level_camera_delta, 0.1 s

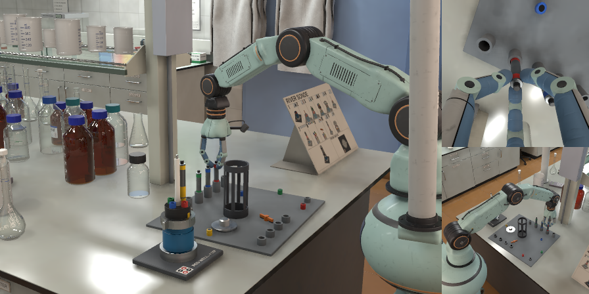R -12 542 1732, 1 100 -1, -48 0 -88, 12, tips 0 -13 148, 13 8 148, -13 7 148. Base. Camera 1446, 0 27 96, 100 -1 0

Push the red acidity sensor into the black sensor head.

R500500500500500500488t500519488i476486482m524486482 B500500500
